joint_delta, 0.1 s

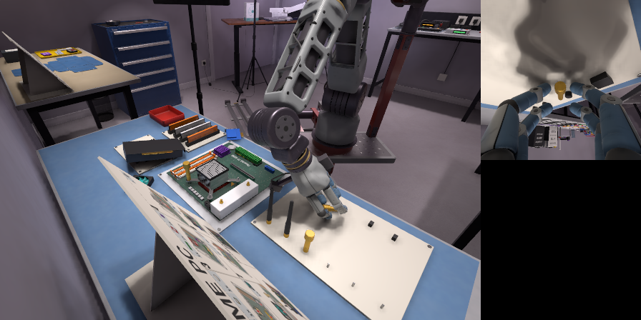R joints 35 30 105 32 71 128, 762 -157 26, 1 61 -79, -100 1 -1, 28, tips 18 -22 146, 18 22 146, -18 22 147, -18 -22 147. Torso joints 260. Base. Camera 1159 -365 439, -81 -1 -59, -1 100 -1

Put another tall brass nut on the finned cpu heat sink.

R500500500501499499493t500505500i500495500m500495500r500505500 B500500500
